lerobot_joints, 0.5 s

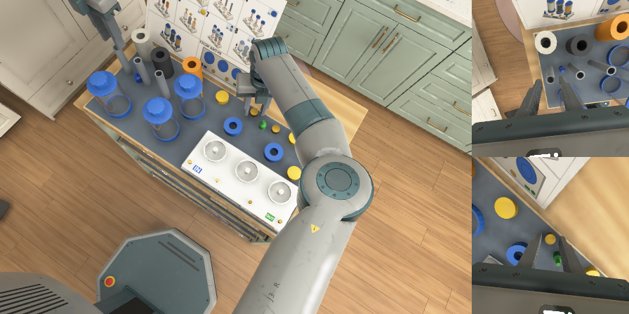R joints 87 5 -105 57 96 -75 17, 732 -5 33, 0 0 -100, 57 -82 0, 40. L joints 102 56 -106 93 96 -84 36, 627 408 161, 0 0 -100, 0 -100 0, 40. Torso joints 795. Base. Camera 350 -139 785, 28 13 -95, 55 -83 5
{"right_j1.pos": 86.9, "right_j2.pos": 4.7, "right_j3.pos": -105.4, "right_j4.pos": 56.9, "right_j5.pos": 96.0, "right_j6.pos": -74.9, "right_j7.pos": 17.1, "right_grip.pos": 32, "left_j1.pos": 101.8, "left_j2.pos": 56.1, "left_j3.pos": -105.6, "left_j4.pos": 93.4, "left_j5.pos": 96.2, "left_j6.pos": -83.8, "left_j7.pos": 35.9, "left_grip.pos": 31, "t1.pos": 794.9, "forward.pos": 0.0, "left.pos": 0.0, "turn_left.pos": 0.0}

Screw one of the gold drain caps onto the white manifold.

{"right_j1.pos": 86.2, "right_j2.pos": 4.5, "right_j3.pos": -105.4, "right_j4.pos": 56.3, "right_j5.pos": 95.5, "right_j6.pos": -74.5, "right_j7.pos": 16.9, "right_grip.pos": 32, "left_j1.pos": 101.8, "left_j2.pos": 56.1, "left_j3.pos": -105.6, "left_j4.pos": 93.4, "left_j5.pos": 96.2, "left_j6.pos": -83.8, "left_j7.pos": 35.9, "left_grip.pos": 31, "t1.pos": 794.9, "forward.pos": 0.0, "left.pos": 0.1, "turn_left.pos": 0.0}
